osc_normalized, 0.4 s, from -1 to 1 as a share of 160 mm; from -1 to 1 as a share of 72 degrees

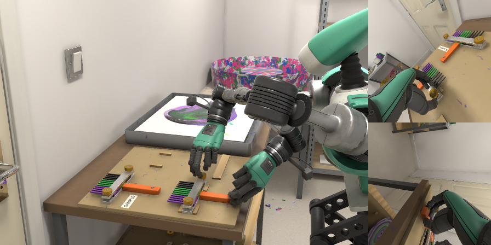R 382 269 32, 76 0 -65, 0 100 0, 12, tips 15 32 124, 23 65 126, 6 52 122, -10 43 56, -22 42 51. L 486 193 60, 1 0 -100, -26 -97 0, 32, tips 15 -23 124, 24 -70 125, 7 -70 125, -10 -40 66, -21 -39 60. Base. Camera 243 1273 577, 25 -91 -32, -96 -26 0

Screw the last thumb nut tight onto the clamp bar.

[0.000, 0.000, 0.000, 0.000, 0.000, 0.000, 1.00, -0.007, -0.021, 0.010, 0.006, 0.008, 0.006, 0.000, 0.008, 0.004, 0.000, 0.000, 0.000, 0.000, 0.000, 0.000, 0.002, 0.007, -0.029, 0.000, 0.000, 0.000, 0.33, 0.000, 0.000, 0.000, 0.000, 0.000, 0.000, 0.000, 0.000, 0.000, 0.000, 0.000, 0.000, 0.000, 0.000, 0.000, 0.000, 0.000, 0.000]
